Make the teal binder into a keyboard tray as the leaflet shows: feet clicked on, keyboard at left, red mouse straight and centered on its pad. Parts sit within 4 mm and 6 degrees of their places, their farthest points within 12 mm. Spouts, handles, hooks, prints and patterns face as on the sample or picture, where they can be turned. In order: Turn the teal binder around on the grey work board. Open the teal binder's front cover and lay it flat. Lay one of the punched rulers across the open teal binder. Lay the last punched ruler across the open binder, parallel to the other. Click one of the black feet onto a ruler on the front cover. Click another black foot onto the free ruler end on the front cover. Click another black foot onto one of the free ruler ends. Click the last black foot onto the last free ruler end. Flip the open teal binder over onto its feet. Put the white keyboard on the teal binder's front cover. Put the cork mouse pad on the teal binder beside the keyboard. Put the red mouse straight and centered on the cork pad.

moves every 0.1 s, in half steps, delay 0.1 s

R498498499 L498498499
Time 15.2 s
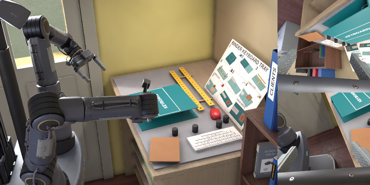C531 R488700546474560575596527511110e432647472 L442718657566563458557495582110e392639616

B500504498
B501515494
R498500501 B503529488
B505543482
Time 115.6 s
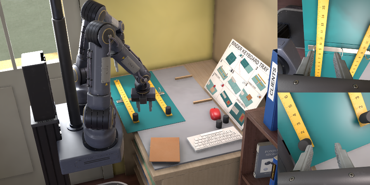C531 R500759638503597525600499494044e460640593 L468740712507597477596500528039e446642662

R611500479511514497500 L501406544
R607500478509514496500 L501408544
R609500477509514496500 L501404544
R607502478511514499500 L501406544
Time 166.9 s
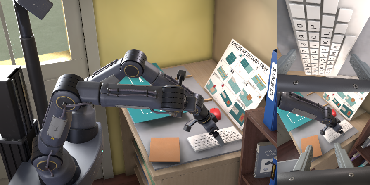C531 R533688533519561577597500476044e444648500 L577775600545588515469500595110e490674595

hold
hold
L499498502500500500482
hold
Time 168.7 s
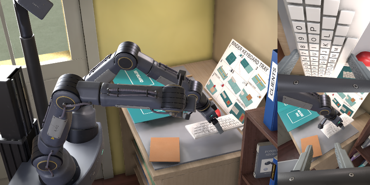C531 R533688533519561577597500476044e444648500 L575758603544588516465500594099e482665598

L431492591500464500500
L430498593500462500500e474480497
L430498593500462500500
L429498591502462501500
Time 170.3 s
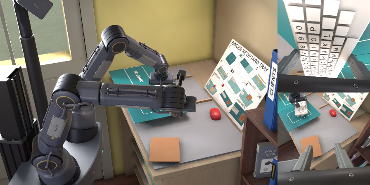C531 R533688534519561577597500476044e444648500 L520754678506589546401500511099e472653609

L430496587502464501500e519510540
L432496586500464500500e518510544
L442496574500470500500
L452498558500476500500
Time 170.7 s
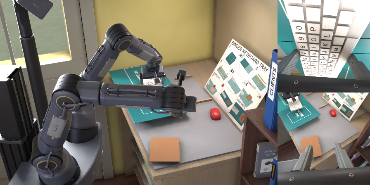C531 R533688534519561577597500476044e444649500 L505754697493588546401500485099e476655618

L465498540502484501500
L476496527502490501500
L488496513500494500500
hold
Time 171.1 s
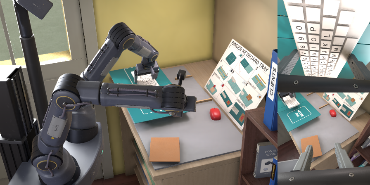C531 R533687534519561577597500476044e444649500 L498754707487588545404500472099e477656624

hold
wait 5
L499498498
hold
hold
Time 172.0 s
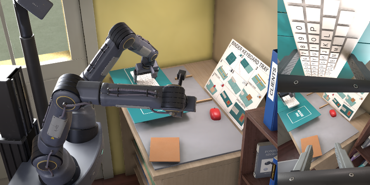C531 R533688534519562576597500476044e444649500 L497755707486588545404500470099e478656624

hold
L494498507
L491500518
L487502536
L482506553
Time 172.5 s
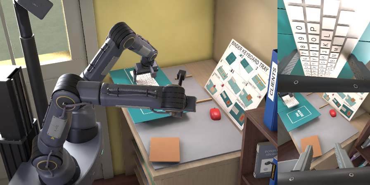C531 R533688534519561577597500476044e444649500 L497755709486588545405500470099e478656626

L473508572500502500500
L469510587
L469510587e503522567
L471510581e505524561
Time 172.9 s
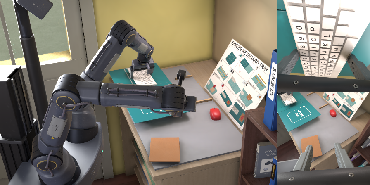C531 R533687534519561577597500476044e444649500 L491758726486589544404499471099e478659639

L479512558
L486516540
L491516518
L497514503
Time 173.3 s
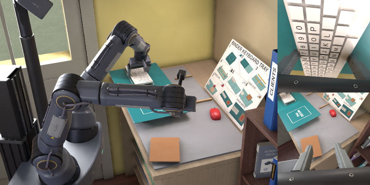C531 R533687534519562576597500476044e444648500 L488761738486589544404500471099e479664650

L499506498
hold
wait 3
L498498499501500498510
hold
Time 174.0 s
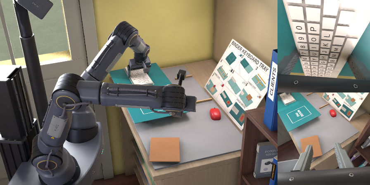C531 R533688534519562576597500476044e444648500 L487763738486588545404500471099e479665651

hold
hold
hold
hold
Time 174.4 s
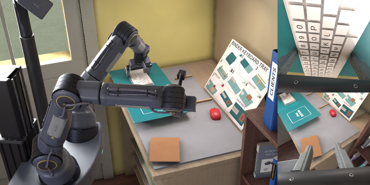C531 R533687534519562576597500476044e444648500 L487763739487588545404500471109e479665651

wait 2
R493508504498500499511 L499486498500500500460
R484520514496498501500 L499472496500502500460
R472536528494496500500 L502452486500502500460
R460554541491496502500 L508440469496502501500
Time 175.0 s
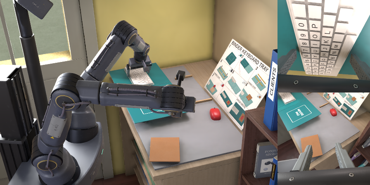C531 R532690535519563576597500476053e443648500 L488761738487588545404500472109e478663650

R451568551489496501500 L521456435492502500500
R449574555487494501500 L532482409488504499500e486474449
R448576557485494502500 L537498396488506499460e491478446
R448576557485494502500 L537502396486506498463e490480452
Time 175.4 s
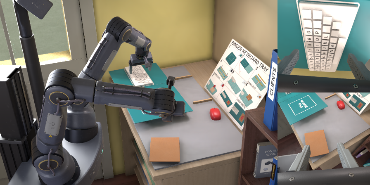C531 R524701544516567572598499479055e438645502 L491752729488590541404500473099e473656642

R446576556485494500500 L537504398486506498500
R446578558487494501500 L538504392486506498500
R448576557487494503500 L538502392486506498500
R448578559485494502500 L538502392486506498500
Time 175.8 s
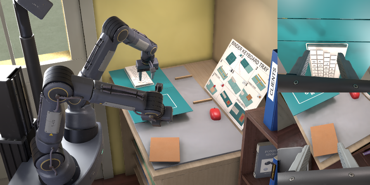C531 R512720559511576564599498484055e436644505 L500753704491594532402498479055e470652632

R446578558485494502500 L537502396486506498500e490490466
R446576558487494503500 L535502396486506498500e494494467
R448576557487494501500 L538502394484506498500e494496469
R450574555487494501500 L537504396484506498500
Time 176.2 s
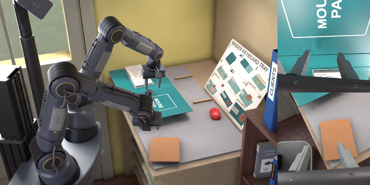C531 R503735570507582557599499488055e439644512 L508754684493597524402497483055e467649625

R451570553487494503500 L538502394486506498500
R457560547489496501500 L537502396486506498500
R469544533492498500500 L538502394486506498500e503502474
R478528521496498501500 L538502392484506498500e505504472
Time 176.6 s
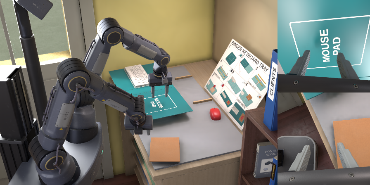C531 R492752583504587549600500493055e444646522 L517755659495599513401497488055e466649619

R490510508 L536500394484506498500e507506473
L535500398486506496500
L538502394486508496500
L538502394486506498500
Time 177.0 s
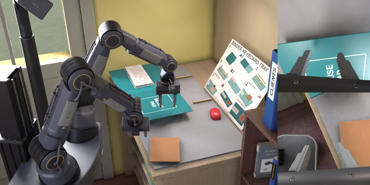C531 R489756586503588547600500494055e446647525 L525755636497600502400497493055e467650613

L538502394486506498500e520514472
L536500394486506498500e518516470
L535500396486506498500e520518472
L537500396484506498500e521522474
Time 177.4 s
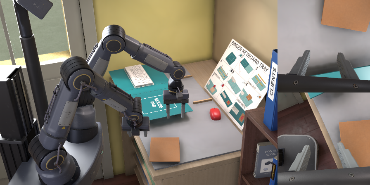C531 R489756586503588547600500494055e446646525 L533756613498600493400497498055e471653607

L537500396485506496500e524524473
L536502400486506496500e524524473
L533500405488506499500e523526475
L527500418488504499500e522526479
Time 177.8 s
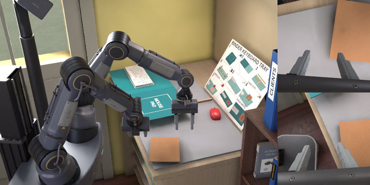C531 R489756586503588547600500494055e446646525 L540756594498599483400499502055e475657601

L520500439490504497500
L512498462
L505498483
L499498496498500499500
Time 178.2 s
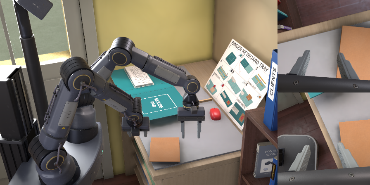C531 R489756586503588547600500494055e446646525 L546757578498597477400500506055e478661597

L500498500
hold
hold
hold
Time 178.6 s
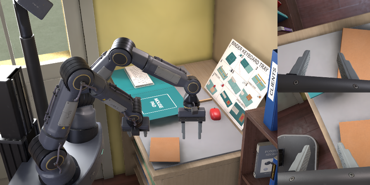C531 R489756586503588547600500494055e446646525 L546757577498597476400500506055e479662597

hold
hold
R498500501 L498498501
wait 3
R498512501498500499500 L498512501
R499528502 L498528501
R499552504 L497552503
